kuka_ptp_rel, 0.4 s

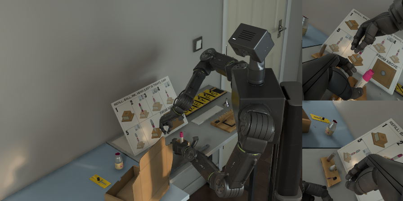R joints 79 70 -113 128 23 -61 91, 437 -268 116, 1 0 -100, 99 -14 1, 1, tips 13 31 104, 20 44 106, 6 44 105, -8 34 52, -18 33 47. L joints 15 1 -67 80 -26 -10 121, 364 -253 69, -11 -95 -28, -99 12 0, 36, tips 12 -15 105, 20 -64 105, 5 -63 105, -8 -34 55, -18 -33 50. Torso joints 855. Base. Camera 313 1411 1245, 10 -87 -49, -100 -8 -6

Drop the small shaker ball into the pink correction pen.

R: PTP_REL {A1 -3.54, A2 10.81, A3 -2.30, A4 7.80, A5 -6.73, A6 6.34, A7 -7.44}
R: GRIP(0.0)
L: PTP_REL {A1 0.10, A2 0.02, A3 0.01, A4 -0.11, A5 0.09, A6 0.09, A7 0.06}
L: GRIP(35.7)
